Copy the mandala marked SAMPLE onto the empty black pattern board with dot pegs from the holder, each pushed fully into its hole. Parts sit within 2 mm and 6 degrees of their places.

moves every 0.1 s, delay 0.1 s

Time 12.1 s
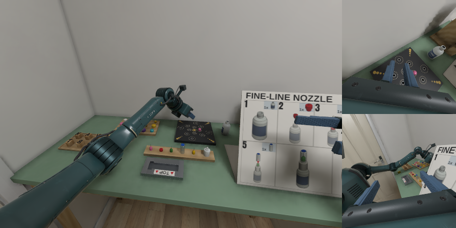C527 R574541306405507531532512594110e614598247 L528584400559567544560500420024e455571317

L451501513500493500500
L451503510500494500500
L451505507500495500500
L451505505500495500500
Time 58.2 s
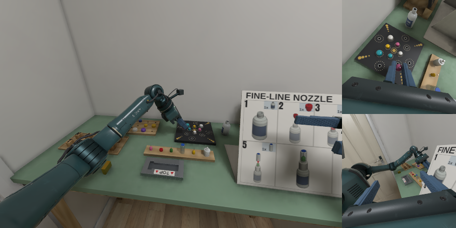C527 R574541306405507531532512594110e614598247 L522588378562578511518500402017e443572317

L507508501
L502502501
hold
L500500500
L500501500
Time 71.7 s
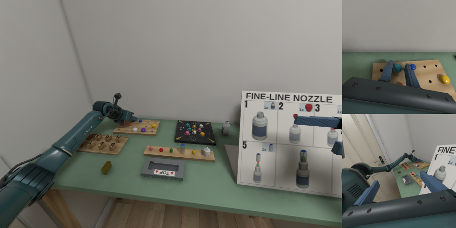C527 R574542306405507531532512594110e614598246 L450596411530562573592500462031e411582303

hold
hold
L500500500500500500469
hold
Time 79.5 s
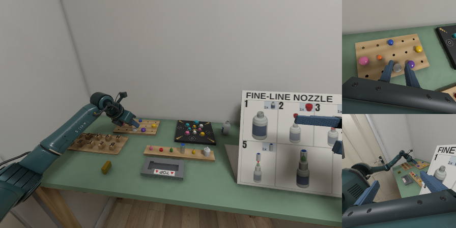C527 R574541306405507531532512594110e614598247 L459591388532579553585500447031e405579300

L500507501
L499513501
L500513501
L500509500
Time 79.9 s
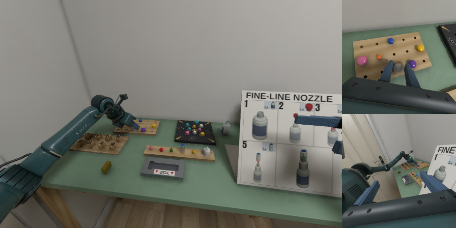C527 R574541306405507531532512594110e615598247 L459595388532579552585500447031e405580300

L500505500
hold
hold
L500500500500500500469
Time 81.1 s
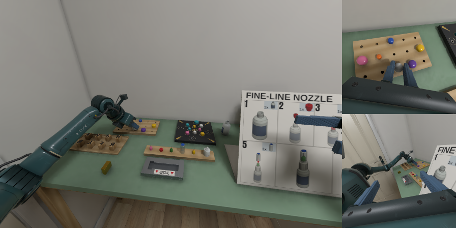C527 R574541306405507531532512594110e614598247 L459593388533579552585500447023e405580300

L519479497500505500500
L534482497499508500500
L546488499500508500500
L553493502500507500500e534499518
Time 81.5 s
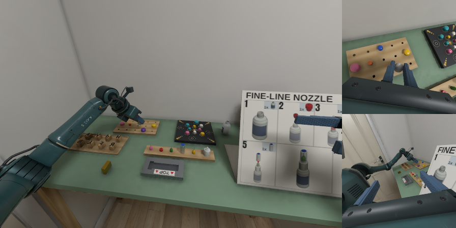C527 R574541306405507531532512594110e614598247 L469585387537579549580500440023e409576304

L556498505500506500500e539499518
L556500507500505500500e540496517
L555503507500504500500e540496514
L554505507501504500500
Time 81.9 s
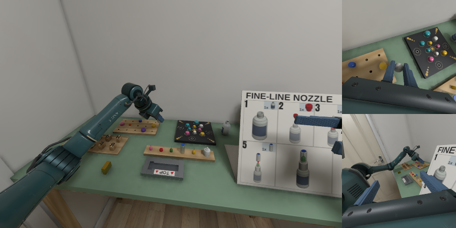C527 R574541306405507531532512594110e614598247 L493584389541579545574500433023e425575312

L550507508501504500500
L542508507500503500500
L530511505500502499500
L520512504
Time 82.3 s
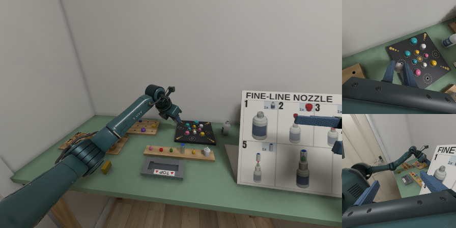C527 R574541306405507531532512594110e614598247 L514588392543579543571500429023e442572317

L510509502
hold
hold
hold
hold
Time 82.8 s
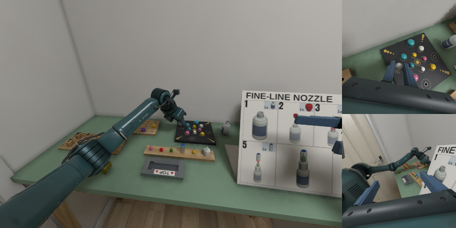C527 R574541306405507531532512594110e614598247 L518590393544579543570500429023e446573317

hold
L500505500
L500510501
L500510501
L500506500
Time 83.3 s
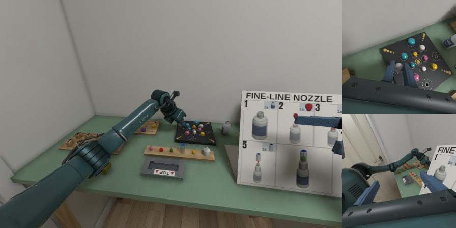C527 R574541306405507531532512594110e614598247 L518593393544579543570500429023e446574317

L500504500
L500504500
L500503500
hold
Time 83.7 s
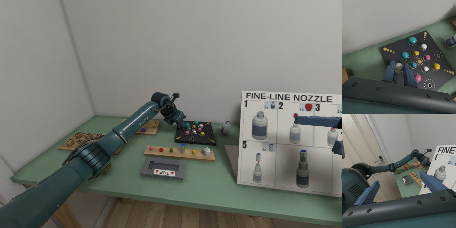C527 R574541306405507531532512594110e614598247 L518594393544579543570500429023e446575316

hold
hold
L500503500
L500506500
L500506500
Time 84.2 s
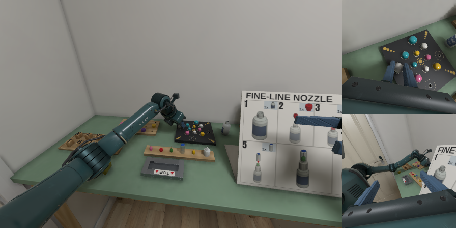C527 R574541306405507531532512594110e614598247 L518595393544579543570500429023e445575316

L500504500500500501500
L500503500
L500502500499500500514
L500501500499500500508
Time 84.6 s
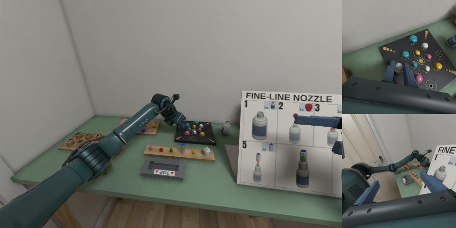C527 R574541306405507531532512594110e614598247 L518596393544579544570500429023e445575316

hold
hold
L500500500
hold
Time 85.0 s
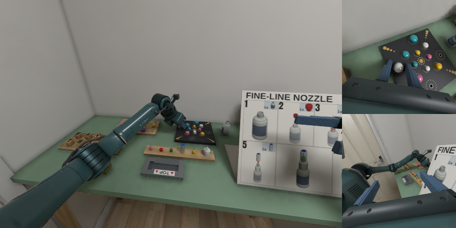C527 R574541306405507531532512594110e614598247 L518596393544579543570500429037e445575316

L500499500
L500493500
L499487500
L492486501501500500500
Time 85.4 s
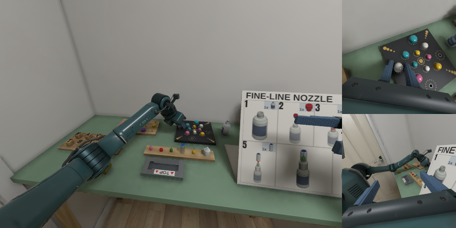C527 R574541306405507531532512594110e614598247 L518595393544579543570500429031e446575316

L484488503501500499500
L473490505501500498500
L464492506502500498500
L455494506502500498500
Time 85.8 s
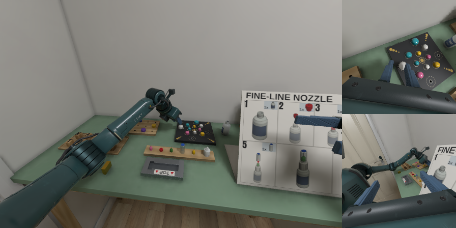C527 R574541306405507531532512594110e614598247 L511590394545578544570500429031e440573316

L451495506503501497500e468507491
L454498505503501497500e470510488
L460502503503500497500
L472508501503500497500
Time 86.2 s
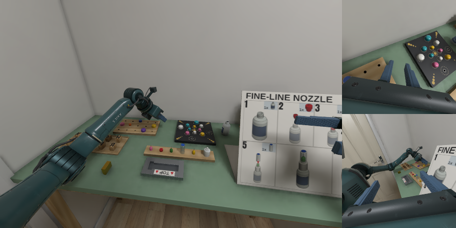C527 R574541306405507531532512594110e614598247 L491588397548574547570500429031e427576313

L482511499502500497500
L492508499
L498503500
hold
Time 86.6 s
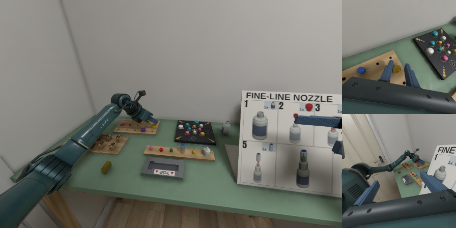C527 R574541306405507531532512594110e615598247 L482591397551571549570500429031e420580308

hold
L500508500
L500514500
L500514500
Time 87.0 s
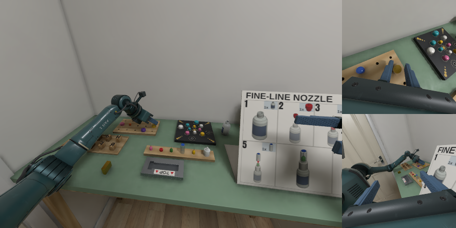C527 R574541306405507531532512594110e614598247 L482593397551571549570500429031e420580308

L500509500501500500500
L500505500
hold
hold
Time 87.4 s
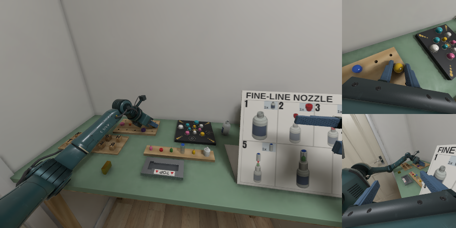C527 R574541306405507531532512594110e614598247 L482597397551570550570500429031e420582307

L500500500500500500469
hold
hold
hold
L500499500
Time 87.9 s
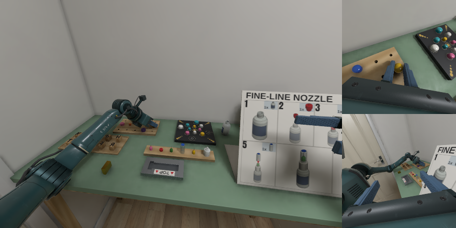C527 R574541306405507531532512594110e614598247 L482597397551570550570500429023e420582307

L500494500
L500489500
L501484500
L503480500500501500500
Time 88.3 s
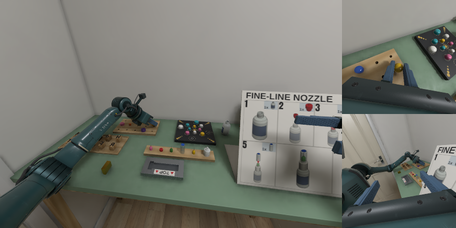C527 R574541306405507531532512594110e614598247 L482594397551570550570500429023e420581308

L509473498500503500500
L516468497500506500500
L526466495499509500500
L535466493499512500500
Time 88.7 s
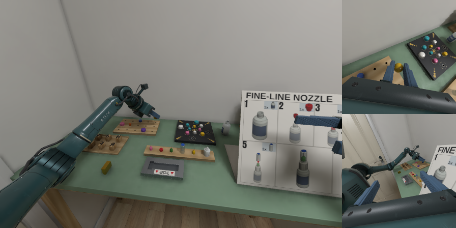C527 R574541306405507531532512594110e615598247 L487581396554570547565500424023e422576311

L539471491500515500500
L541476490501517500500
L540483488500517500500
L537487486500517500500
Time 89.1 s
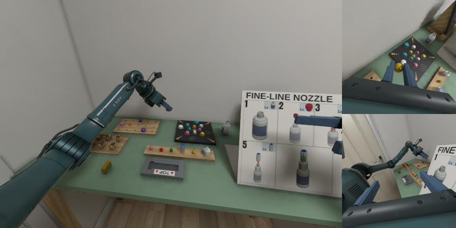C527 R574541306405507531532512594110e614598247 L504570392563571533546500411023e433567317

L533492485500517499500
L530496484500517499500
L527500483500517500500
L524503482500517500500
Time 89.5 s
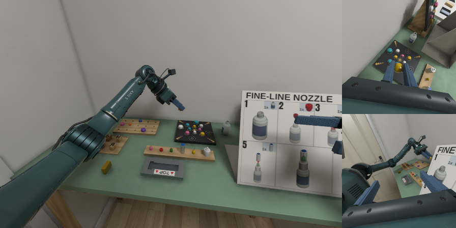C527 R574541306405507531532512594110e614598247 L518567385569570516522500402023e443561320

L521508480500517500500
L518514479500518500500
L514522478500517500500
L511530478500516500500e509518496
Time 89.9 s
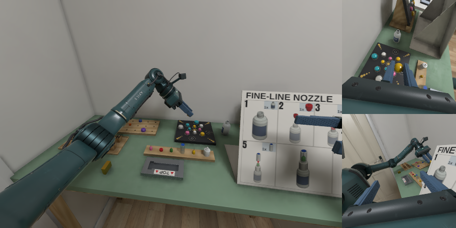C527 R574541306405507531532512594110e614598247 L527571376571571497496500400023e450561320

L507535482500513500500
L504536488500509500500
L501530494500505500500
L501523497
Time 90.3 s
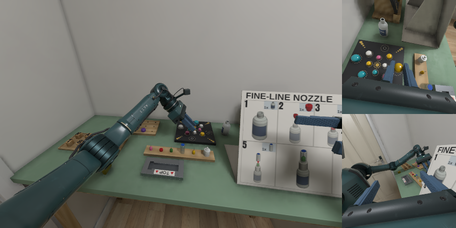C527 R574541306405507531532512594110e614598247 L530586369569571485479500402023e452569318

L500512499
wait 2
L500500500
L500501500
L500505500
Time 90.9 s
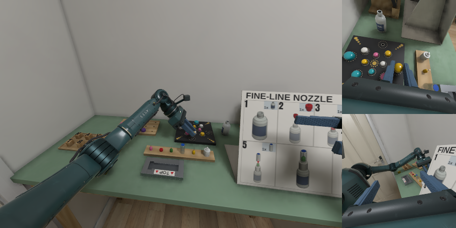C527 R574541306405507531532512594110e614598247 L530590369569570485478500402023e452572317

L500509500
L500509500
L500507500
L500505500
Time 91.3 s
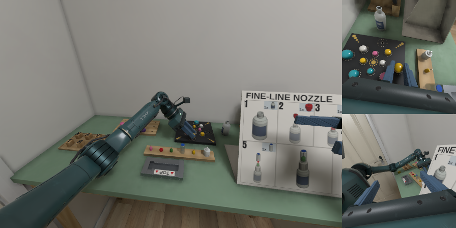C527 R574541306405507531532512594110e614598247 L530593369569570485478500402023e452573317

L500504500
hold
L500501500
hold
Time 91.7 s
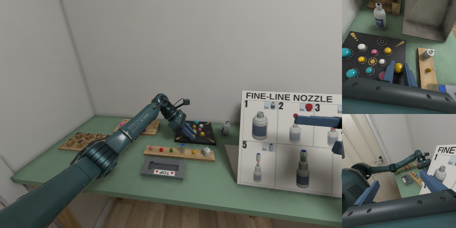C527 R574541306405507531532512594110e614598247 L530595369569570485478500402023e452574316

hold
L500503500
L500506500
L500505500
hold
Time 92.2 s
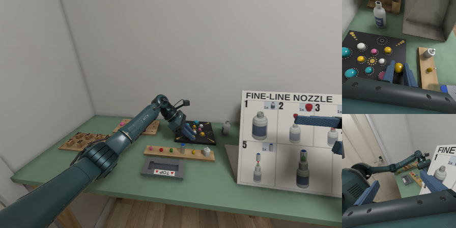C527 R574541306405507531532512594110e614598247 L530596369570570485478500402023e452575316

L500502500
L500501500500500501514
L500501500500500501508
L500500500
hold
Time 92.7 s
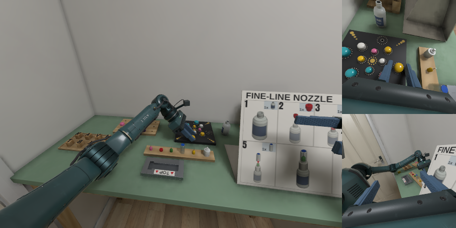C527 R574541306405507531532512594110e614598247 L530596369569571485478500402031e452574316

L500498500
L500493500
L500487501
L500481502500499500500
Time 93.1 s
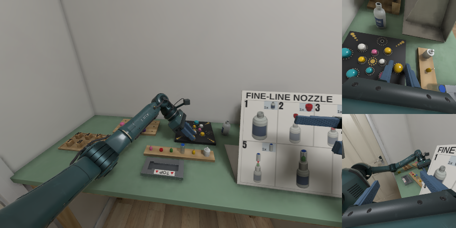C527 R574541306405507531532512594110e614598247 L530593369569571485478500402031e452573317

L501478504500497499500
L502474511500494499500
L502472520500490499500
L499474525500485499500
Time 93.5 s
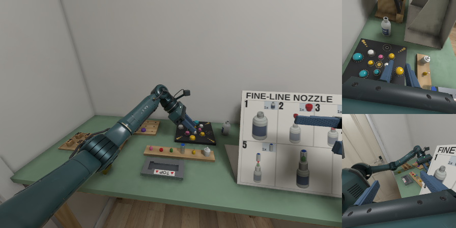C527 R574541306405507531532512594110e614598247 L530584373570570489485500401031e452569318

L496479528500482499500
L491483528500482499500
L487487526500482499500
L481491524500482499500
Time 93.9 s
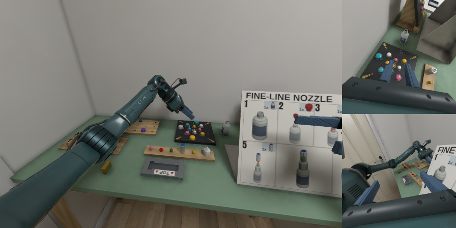C527 R574541306405507531532512594110e614598247 L528575384572569507510500401031e452562319

L477493522500482499500e487506499
L473495520501482499500e482509498
L469497518501482499500e478509498
L463498516501482499500
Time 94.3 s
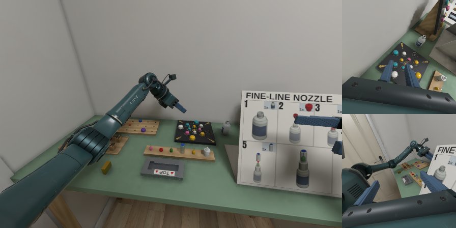C527 R574541306405507531532512594110e614598247 L515572395567568530540500408031e443565319

L459500514500482499500
L454502512500482499500
L450503511501483499500
L448504509501483499500
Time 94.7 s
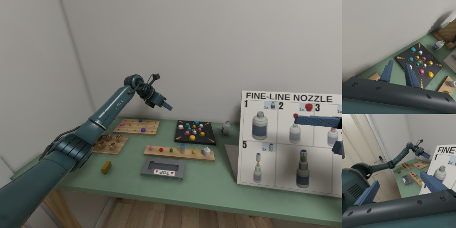C527 R574541306405507531532512594110e614598247 L498572400559567545561500421031e433568317

L446506506501484500500
L447507504500485500500e471510486
L447508503500486499500e473510485
L447510502501487500500e472509483
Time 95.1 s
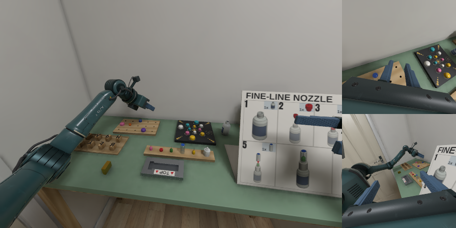C527 R574541306405507531532512594110e614598247 L475575402547566559578500437031e419572311

L447511501501487500500
L448513499500488499500
L450516498500489500500
L456519499501490500500
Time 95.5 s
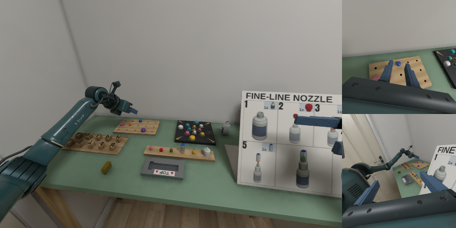C527 R574542306405507531532512594110e614598247 L452581402536565567588500453031e407576303

L464521499501492500500
L476521499500495500500
L487519499
L494512500500499500500
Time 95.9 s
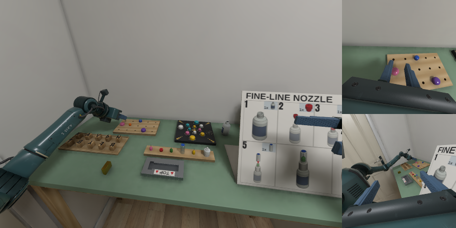C527 R574542306405507531532512594110e614598247 L439589402529564571593500462031e400579296

hold
hold
hold
L501507500
L501513500
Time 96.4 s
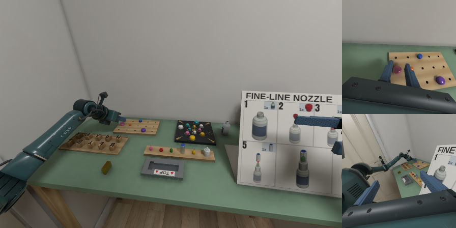C527 R574542306405507531532512594110e614598247 L437591402529564571593500463031e399580295

L500514500
L500509500
L500504500
hold
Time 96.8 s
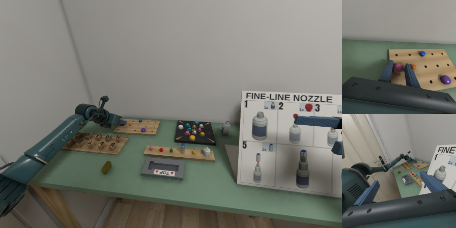C527 R574542306405507531532512594110e614598247 L438596401529564571593500463031e399581294

hold
L500500499500500500469
hold
L500500500
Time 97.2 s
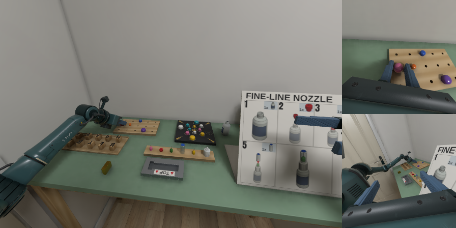C527 R574542306405507531532512594110e614598247 L438597401529564571593500463025e399581294

hold
L500499500
L500495500
L501489500
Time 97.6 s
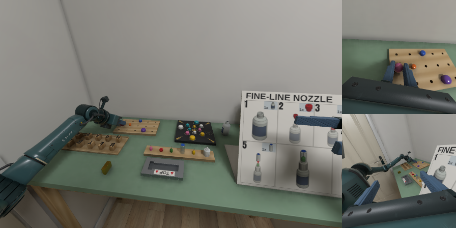C527 R574542306405507531532512594110e614598246 L438596401529564571593500463023e399581294

L504484501500501500500
L509481501500503500500
L521480502500508500500
L533481503500512500500
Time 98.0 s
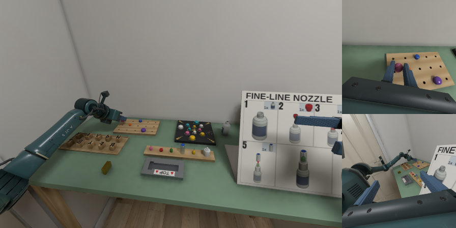C527 R574542306405507531532512594110e614598247 L441589402531564570591500459023e400579296

L544484502500514500500
L551487500500515500500
L554491497500515500500
L554494495500514500500e527500516
